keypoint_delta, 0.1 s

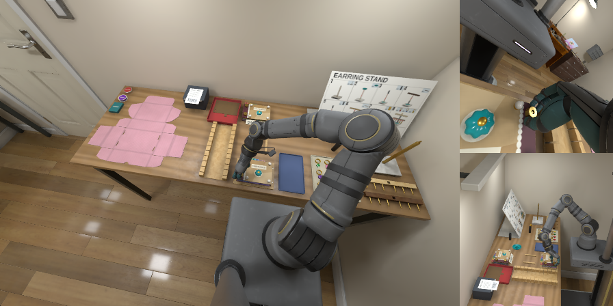R 49 666 284, -1 100 1, -64 0 -77, 20, tips 12 23 105, 19 57 105, 4 56 105. Base. Head 9 60. Camera 708, 0 86 50, 100 0 0

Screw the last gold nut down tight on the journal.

R500500500478500516525500483t500496500i499502500m500504500 B500500500
